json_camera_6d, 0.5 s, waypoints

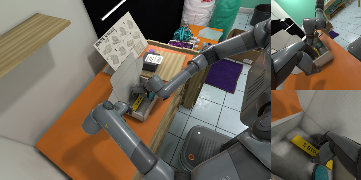R 29 50 898, 15 56 81, -86 -34 39, 31, tips 17 21 124, 25 68 125, 6 68 125, -14 68 121. L -46 131 707, 19 47 86, -49 81 -34, 32, tips 17 -22 123, 26 -71 124, 6 -71 124, -15 -71 121. Camera 1641, -14 -57 -81
{"right": {"position": [0.029, 0.050, 0.898], "rotation": [-0.497, 0.753, -0.432, -0.855, -0.341, 0.390], "gripper": 0.031, "thumb": [0.017, 0.021, 0.124], "index": [0.025, 0.068, 0.125], "middle": [0.006, 0.068, 0.125], "ring": [-0.014, 0.068, 0.121]}, "left": {"position": [-0.046, 0.131, 0.707], "rotation": [0.852, 0.353, -0.387, -0.486, 0.806, -0.336], "gripper": 0.032, "thumb": [0.017, -0.022, 0.123], "index": [0.026, -0.071, 0.124], "middle": [0.006, -0.071, 0.124], "ring": [-0.015, -0.071, 0.121]}}

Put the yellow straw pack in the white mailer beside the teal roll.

{"right": {"position": [0.029, 0.051, 0.899], "rotation": [-0.497, 0.754, -0.430, -0.855, -0.341, 0.391], "gripper": 0.038, "thumb": [0.017, 0.017, 0.124], "index": [0.025, 0.072, 0.125], "middle": [0.006, 0.072, 0.125], "ring": [-0.015, 0.072, 0.121]}, "left": {"position": [-0.046, 0.131, 0.707], "rotation": [0.852, 0.353, -0.387, -0.486, 0.807, -0.336], "gripper": 0.032, "thumb": [0.017, -0.022, 0.123], "index": [0.025, -0.071, 0.124], "middle": [0.006, -0.071, 0.124], "ring": [-0.015, -0.072, 0.121]}}
